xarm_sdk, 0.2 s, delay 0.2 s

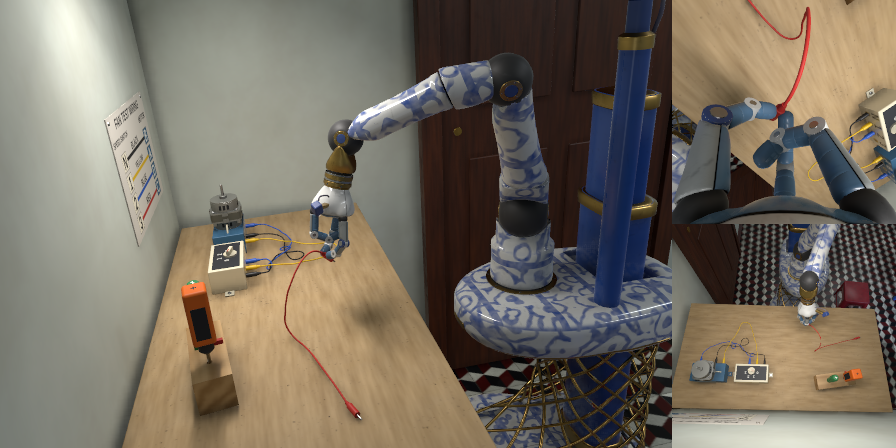R 520 12 157, 29 9 -95, 47 -88 6, 11, tips 0 -18 138, -18 -10 95, 1 2 140. Base. Camera 613 1056 664, -11 -91 -39, -98 16 -10
arm.set_servo_cartesian([520.2, 12.4, 156.9, 176.4, -17.3, 28.9])
arm.set_gripper_position(66)
arm.move_thumb(0.0, -18.0, 138.2)
arm.move_index(-17.8, -10.0, 95.0)
arm.move_middle(0.8, 2.0, 139.9)
base.move(0.0, 0.0, 0.0)

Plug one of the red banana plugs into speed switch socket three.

arm.set_servo_cartesian([536.7, -63.7, 157.7, 162.2, -11.7, 57.1])
arm.set_gripper_position(76)
arm.move_thumb(0.0, -9.6, 133.7)
arm.move_index(-17.8, -9.9, 95.6)
arm.move_middle(3.6, -12.8, 132.3)
